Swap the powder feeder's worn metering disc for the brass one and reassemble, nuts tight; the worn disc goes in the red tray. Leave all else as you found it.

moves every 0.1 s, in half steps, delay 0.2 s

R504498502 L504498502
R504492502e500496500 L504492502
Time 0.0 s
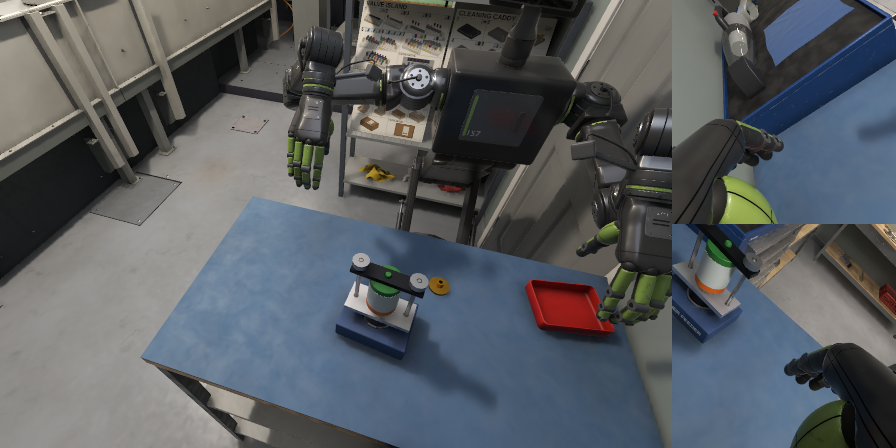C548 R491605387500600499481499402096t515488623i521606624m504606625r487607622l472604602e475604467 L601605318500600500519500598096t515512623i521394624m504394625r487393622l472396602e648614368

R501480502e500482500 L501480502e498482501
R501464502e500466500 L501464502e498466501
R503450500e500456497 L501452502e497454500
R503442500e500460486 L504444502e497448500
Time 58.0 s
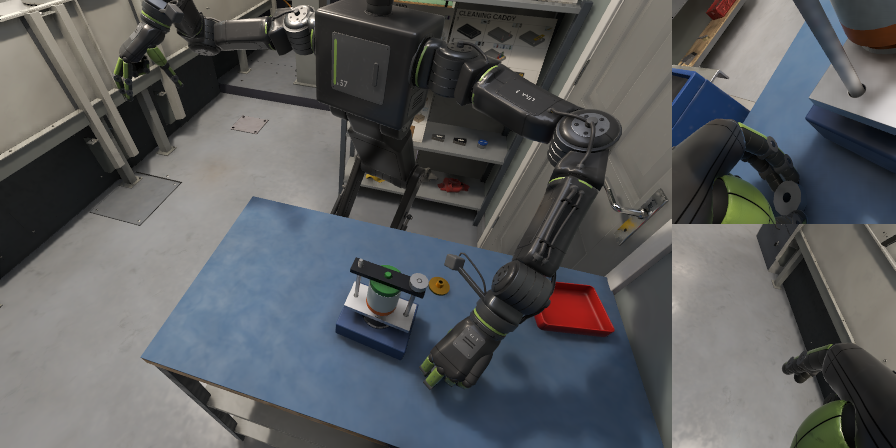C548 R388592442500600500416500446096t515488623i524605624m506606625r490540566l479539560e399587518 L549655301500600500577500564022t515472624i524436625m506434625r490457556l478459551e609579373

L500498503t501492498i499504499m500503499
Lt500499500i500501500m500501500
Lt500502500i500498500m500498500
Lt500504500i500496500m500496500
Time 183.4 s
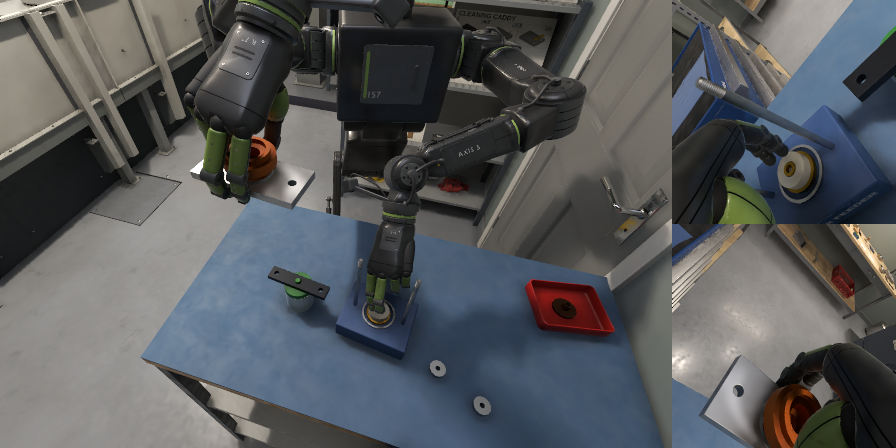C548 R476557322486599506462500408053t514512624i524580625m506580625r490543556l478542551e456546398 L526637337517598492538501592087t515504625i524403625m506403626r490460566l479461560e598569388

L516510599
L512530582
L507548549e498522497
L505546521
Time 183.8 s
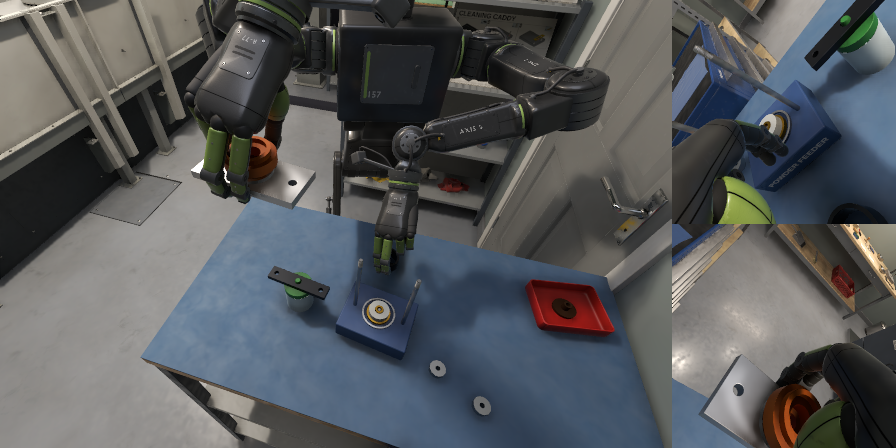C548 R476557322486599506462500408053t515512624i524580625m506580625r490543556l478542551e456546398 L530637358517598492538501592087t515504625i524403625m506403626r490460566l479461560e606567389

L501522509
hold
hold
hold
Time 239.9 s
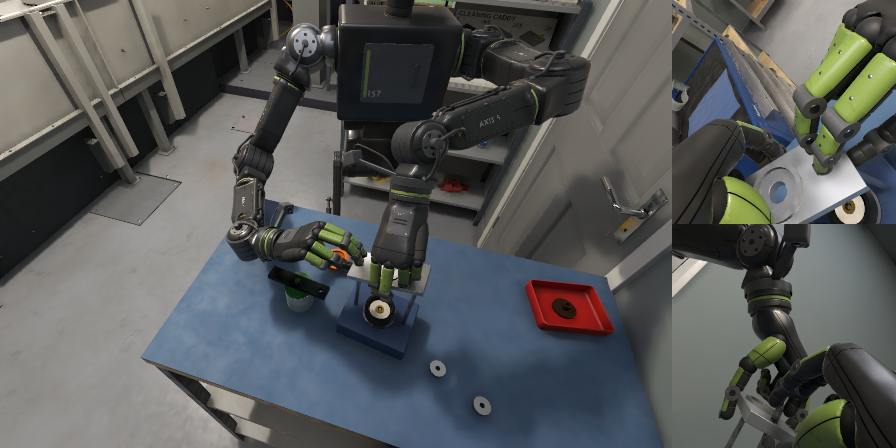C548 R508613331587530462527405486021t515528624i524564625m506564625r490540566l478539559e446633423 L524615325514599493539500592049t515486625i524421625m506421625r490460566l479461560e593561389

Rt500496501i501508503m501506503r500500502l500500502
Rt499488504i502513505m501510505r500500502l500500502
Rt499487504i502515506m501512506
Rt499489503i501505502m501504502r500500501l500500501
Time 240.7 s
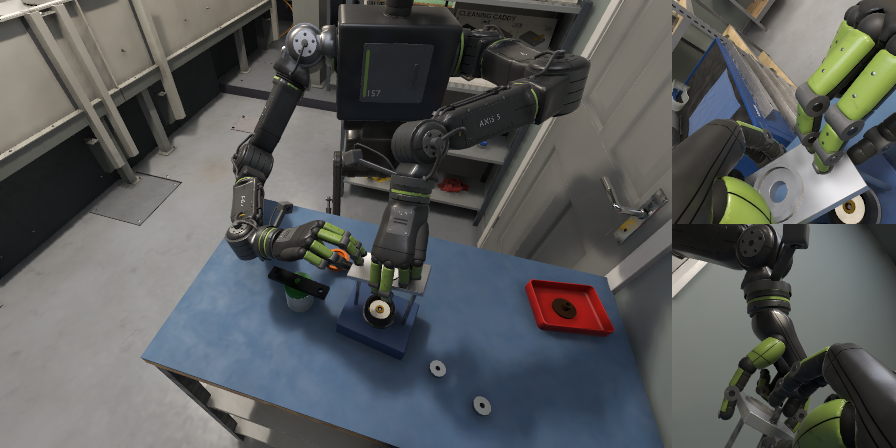C548 R508613331587530462527405486024t514526626i524565626m506564626r490540566l479539559e446633423 L524615325514599493539500592049t515485625i524421625m506421625r490460566l479461560e594561389

Rt501505499m500499500
Rt500505499
Rt500505499
Rt500505499
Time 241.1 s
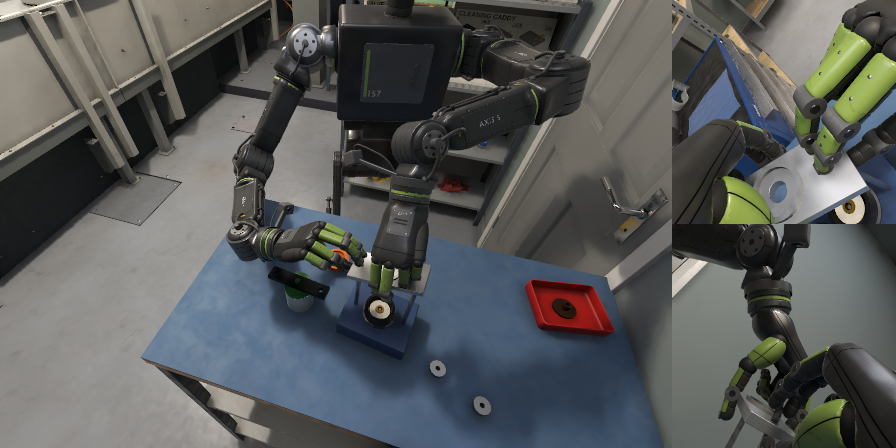C548 R508613331588530462527405486022t515527625i524564625m506564626r490540566l479539560e447633423 L524615325515599493539500592049t515485625i524421625m506421625r490460566l479461560e594561389

Rt500506498i500498499m501498499
hold
Rt501506498
Rt501506499i499498500 Lt500500499
Rt501507499
Rt500507499 Lt500499499
Rt500508499m500499500
hold
Lt500500501
Rt501508498
Rt501509498
Rt501509497
Ri500499500
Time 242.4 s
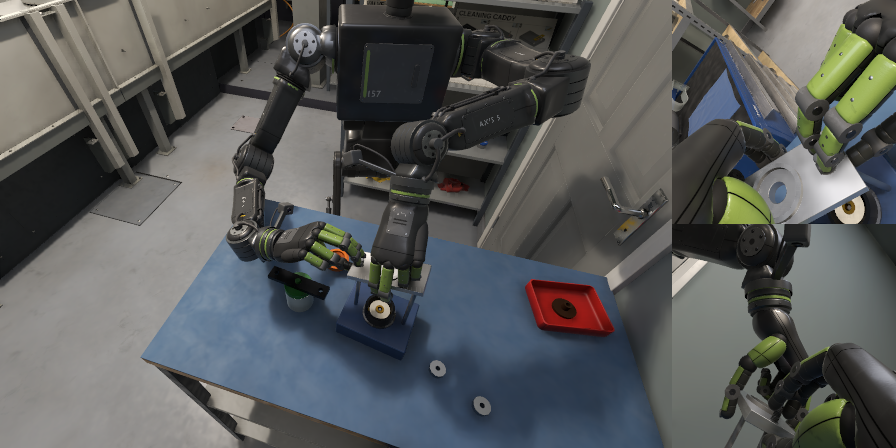C548 R508613331587530462527405486019t515529625i524562625m506563625r490540566l479539560e446633423 L523615325514599493539500592050t515486625i524421625m506421625r490460566l479461560e593561389

Rt501509497m500499501
hold
Rt501510498i499500500m500500501
Rt501510497 Lt500499499
Rm500501500
Rt501511497
Lt500499500
hold
Ri500500499m501501500
hold
Rt501511498m501502500
hold
Ri500500501
Rt501511497
Rt501511497
R502496503
Rt501511497 Lt500499501
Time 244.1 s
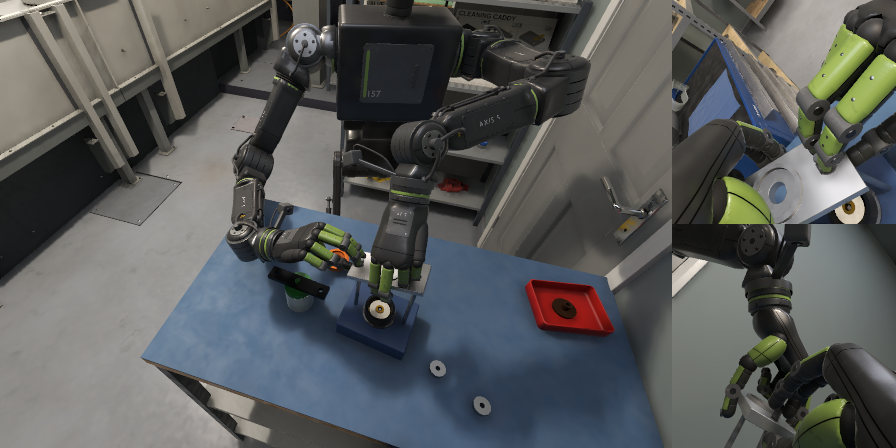C548 R508614331587530462527405486018t515530625i524563626m507563625r490540566l479539560e446633423 L523615325515599493539500592049t515485624i524421625m506421625r490460566l479461560e594561389

R504496502i500499500
hold
Rt501506497i500503499m500505500
Rt501500498i500510499m500511500
Rt500498498i499512499m500513500 Lt500499499
Rt500496499i499512500m500512501
Rt500497499i500504500m500502500
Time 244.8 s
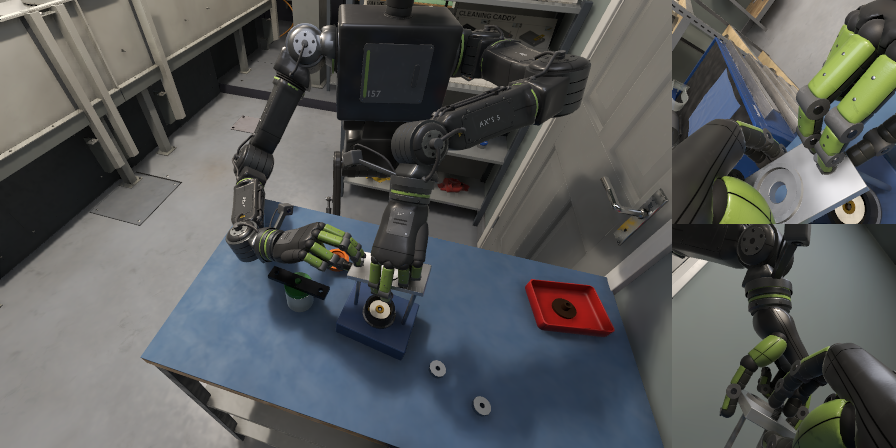C548 R508614331588530462527405486020t515530624i524565625m506566624r490540566l479539560e447633423 L524615325515599493539500592049t515485625i524421625m506421625r490460566l479461560e594561389

Rt501496500i500498501m500497500
Rt500496501
Rt500496501m500497500
Rt500497501
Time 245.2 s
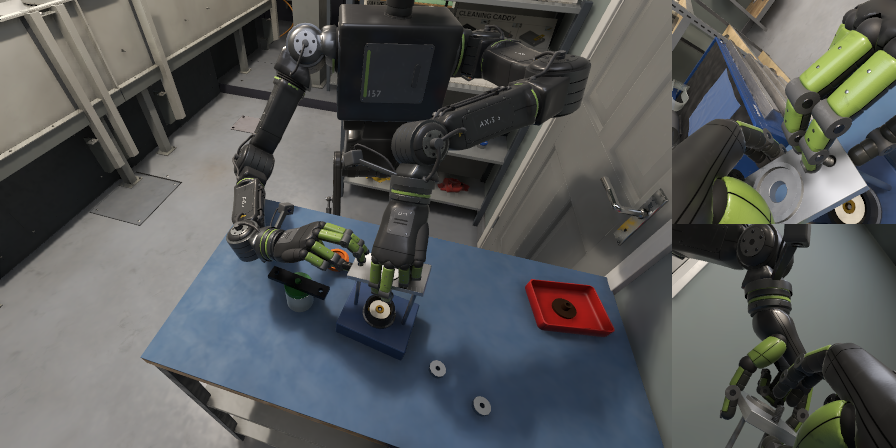C548 R508613331588530462527405486034t515526623i524575625m507575625r490540566l479539560e447633423 L524615325514599493539500592049t515485624i524421625m506421625r490460566l479461560e593561389

hold
Rt500499501
R500496500
R499496496
R500496493
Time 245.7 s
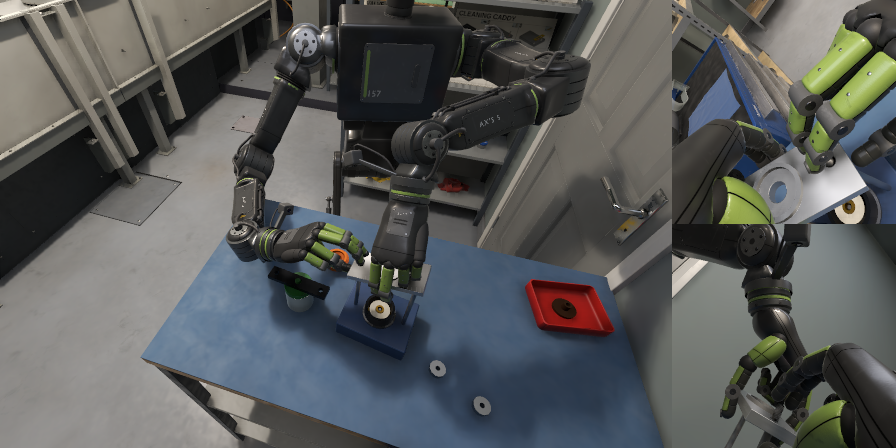C548 R508614331588530462527405486036t515521624i523573626m506572625r490540566l479539560e447633423 L524615325514599493539500592049t515485624i524421625m506421625r490460566l479461560e593561389

R500496493
hold
Lt499500500
hold
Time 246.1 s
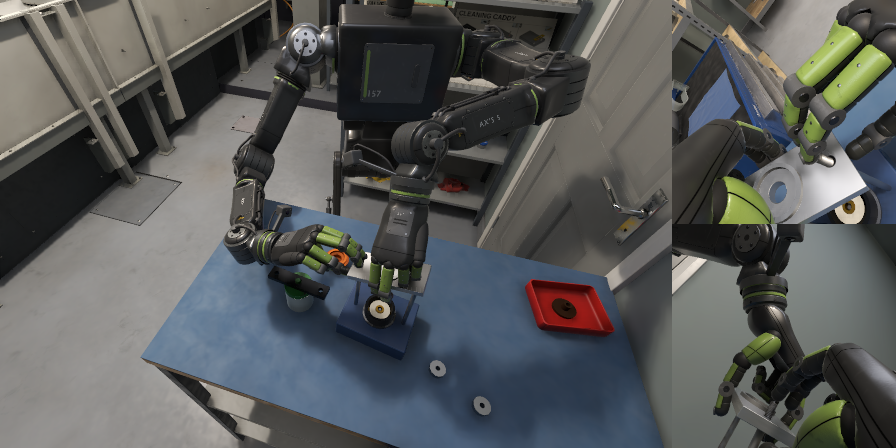C548 R507613329588530462527405486036t515521624i523573626m506572625r490540566l479539560e447632422 L524615325514599493539500592049t515485624i524421625m506421625r490460566l479461560e593561389

hold
R501498502
Lt500500501
hold
Lt501500500
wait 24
Rt500502500i500498500m500499500
Rt500505500i500494500m500490500
Rt500505500m500493500
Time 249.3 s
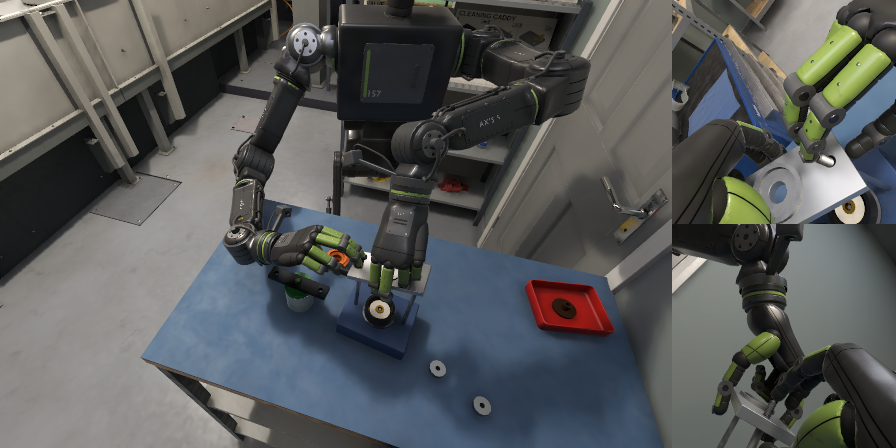C548 R507613329588530462527405486036t515521624i523573626m506572625r490540566l479539560e447632421 L524615325514599493539500592050t515486624i524421625m506421625r490460566l479461560e593561389

Rt500505500i500499500
Rt500505500m500497500
hold
Rt500505499i500493499m500497499
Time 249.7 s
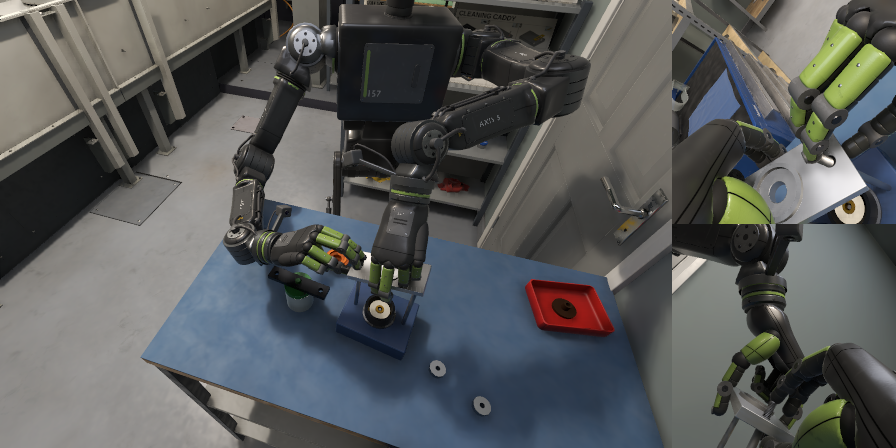C548 R507613329588530462527405486026t515526625i524570626m506565625r490540566l479539560e447632421 L524615325514599493539500592050t515486624i524421625m506421625r490460566l479461560e593561389

Rt502521493i499485496m499491496r500500498l500500498
Rt504537482i497476492m499484491r500500497
Rt506545474i496472489m499481489l501500497
Rt505542476m499488493r500500497l501501497
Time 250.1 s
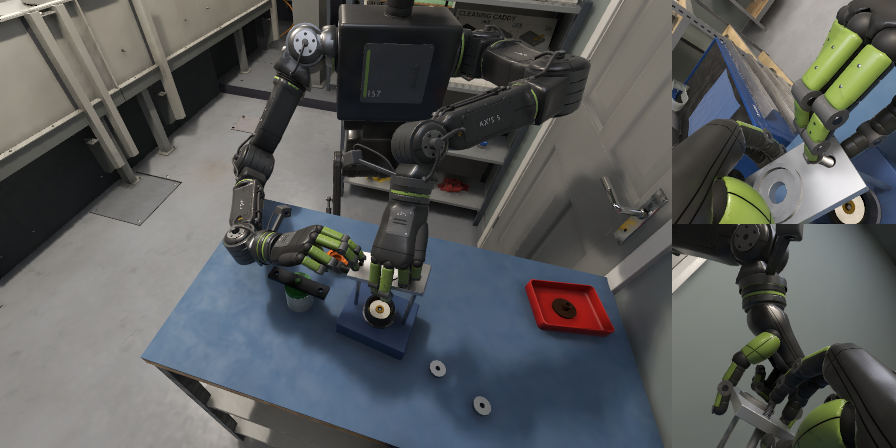C548 R507613329587530462527405486019t516529624i524569626m506558623r490540565l479539559e447632421 L523615325515599493539500592050t515486624i524421625m506421625r490460566l479461560e593561389

Rt505533482i498477491m499494498r500500497
Rt504530485i499480493m500497500l500500498
Rt504524489i500483495m501499502r499500497l500500498
Rt502517493i500487496m501503503l500500498
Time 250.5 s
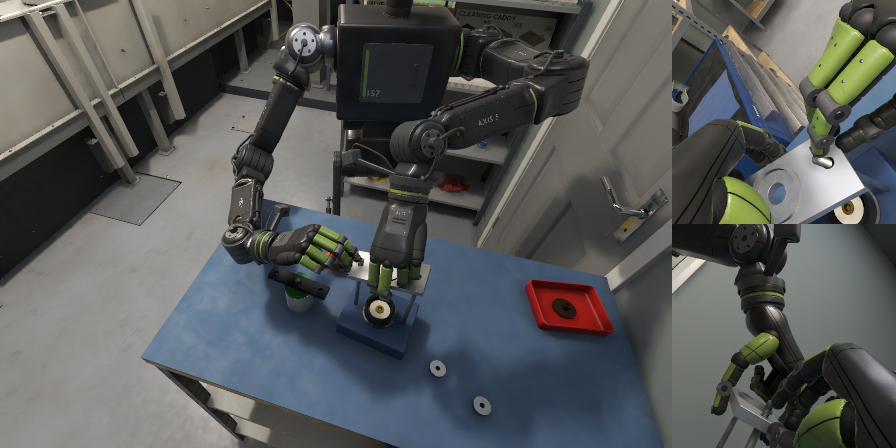C548 R506613330588530462526405486004t516538622i522565625m504549618r491540561l479540555e447632422 L523615325515599493539500592050t515486624i524421625m506421625r490460566l479461560e593561389

Rt501510497i500490498m500506504r500501497l500501498
Rt500505498i500493498m500507503l500501498
Rt498493502i501497500m501511504r500500505l500499504 Lt500499500
Rt498492503i501497500
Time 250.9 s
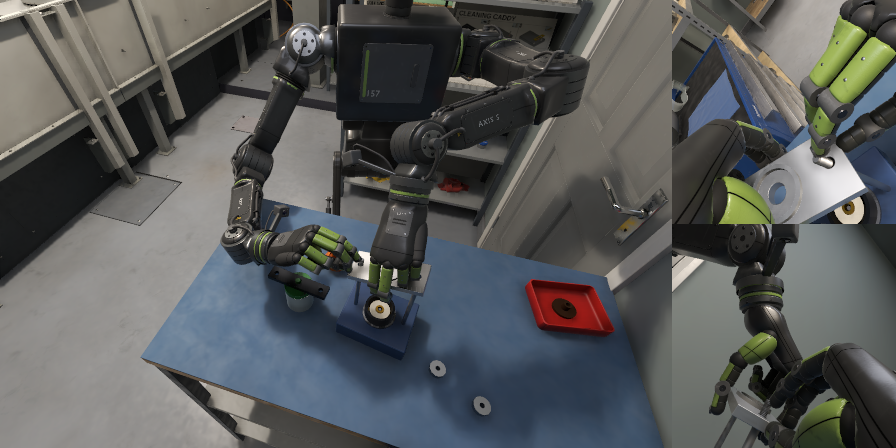C548 R506613329588530462526405485006t517538622i523565625m506553621r490540558l479540553e447632422 L523615325515599493539500592050t515486624i524421625m506421625r490460566l479461560e594561389

Rt498491503i501497500m501506503
Rt498493502i500497500m500502501r500500502
Rt498495501r500500502l500500502
R504498502500500500500r500500502
